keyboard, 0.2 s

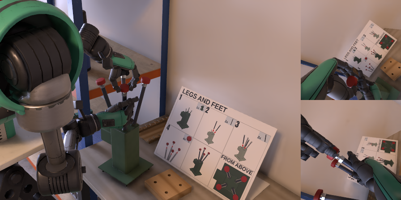R -72 578 1062, 35 -21 91, 94 10 -34, 0, tips 63 98 78, 22 46 72, 5 46 64, -12 46 65, -30 51 77. L -76 502 994, -3 98 20, -88 7 -47, 24, tips 14 -29 123, 23 -67 124, 6 -68 124, -10 -40 63, -21 -39 56. Base. Camera 897, 1 48 88, 100 -1 0

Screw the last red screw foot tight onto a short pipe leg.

R> index 0 -1 -2 middle 0 1 -3 ring 0 0 -2 little 1 -1 -2 L> a2 r1 w1 q1 x16 thumb 1 -6 -3 index 0 4 -1 middle 0 5 -2 ring 0 0 -2 little 1 -1 -2
